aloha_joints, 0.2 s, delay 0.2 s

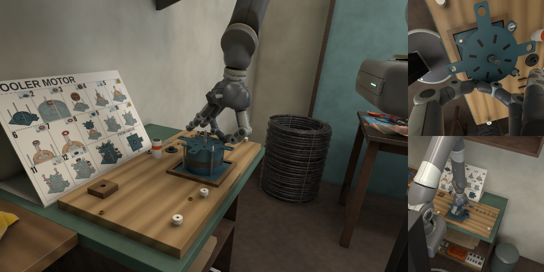R joints 12 36 2 131 -17 11 25, 465 -75 113, 8 -3 -100, 91 -41 8, 4, tips 0 -16 158, 30 114 166, 0 11 161, -30 114 166. Torso joints 884. Camera 305 635 379, 28 -90 -34, -95 -32 6
[0.206, 0.620, 0.037, 2.281, -0.292, 0.190, 0.439, 0.02, 0.000, -0.016, 0.158, 0.030, 0.114, 0.166, 0.000, 0.011, 0.161, -0.030, 0.114, 0.166, 0.884]

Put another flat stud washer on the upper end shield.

[0.204, 0.619, 0.035, 2.283, -0.292, 0.188, 0.440, 0.03, 0.000, -0.017, 0.158, 0.030, 0.115, 0.166, 0.000, 0.012, 0.161, -0.030, 0.115, 0.166, 0.884]
